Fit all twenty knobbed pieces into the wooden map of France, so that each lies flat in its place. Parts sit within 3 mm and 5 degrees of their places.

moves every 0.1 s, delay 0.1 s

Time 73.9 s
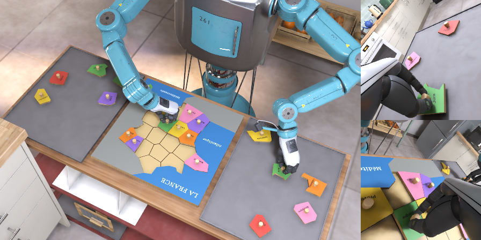C555 R491806472499600501600501501003t515533625i516556626m506545563e441746532 L592806423501600500464500593002t515466624i516442625m507456571e646735477

L500483500m500500497
R500500500 L500494500
Lt501492498m500500497
hold
Rt501507498i501493498 L499499500
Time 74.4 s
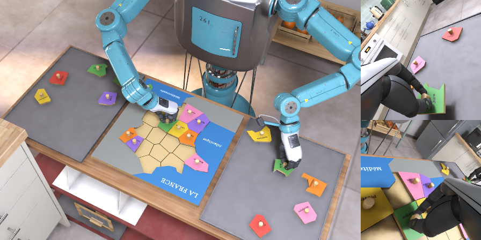C555 R491806472500600501600500501002t515533625i516556626m506545563e441746532 L592799423501600500464500593002t515466624i516442625m507456567e647733477

Rt500502499i500498499 L496495501500501500500m500500497
Rt500499500i500501500 L489491504500504500500
Rt500499500i500501500 L474490509499511499500e493498493
Rt500498500i500502500 L460492514499518499500e487500489
Rt500498500i499502500 L449496517500523499500e480504485
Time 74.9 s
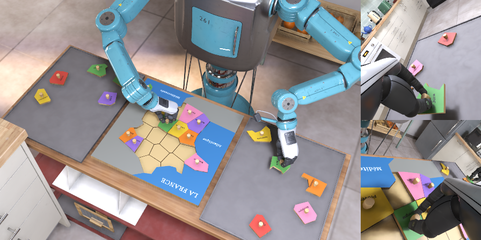C555 R491806472500600501600500501005t515531625i516558626m506545563e441746532 L586796424501600500471501596002t515466624i516442625m507456563e645732476

R500499500 L443499519500525498500
R499494501500501500500t500494500i499509499m500500502 L441500520500526498500
R496487503m500499507 L441500520500526499500
R487480512500505500500t500497500m500500506 L441500520500526499500e467506484
R477477521500508500500m500500503 L441500520500526498500e463504484
